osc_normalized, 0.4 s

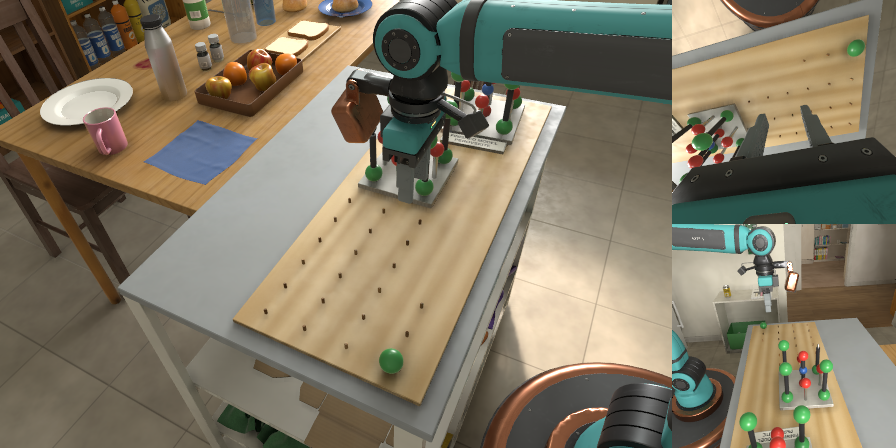R 492 -42 209, 0 -1 -100, 0 100 -1, 46. Camera 288 502 689, 39 -61 -69, -88 -47 -7

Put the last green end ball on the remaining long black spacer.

[-0.139, 0.541, -0.163, 0.002, -0.007, 0.003, 0.17]
